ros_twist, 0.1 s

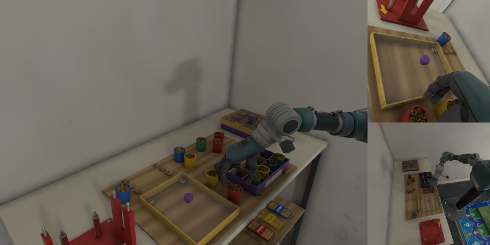R 462 -92 934, 1 0 -100, 71 70 1, 53, tips 15 13 124, 23 81 126, 6 81 126, -9 40 66, -21 39 60. Base. Camera 138 457 1412, 64 -64 -43, -70 -71 2

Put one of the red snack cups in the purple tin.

twist: {linear: {x: 0.000, y: 0.000, z: -0.090}, angular: {x: 0.00, y: 0.00, z: 0.00}}
gripper: {position: 0.050}
thumb: {thumb_x: 0.000, thumb_y: 0.032, thumb_z: 0.000}
index: {index_x: 0.000, index_y: -0.022, index_z: 0.000}
middle: {middle_x: 0.000, middle_y: -0.031, middle_z: 0.000}
ring: {ring_x: 0.000, ring_y: 0.000, ring_z: 0.000}
little: {little_x: 0.000, little_y: 0.000, little_z: 0.000}
cmd_vel: {linear: {x: 0.000, y: 0.000}, angular: {z: 0.00}}
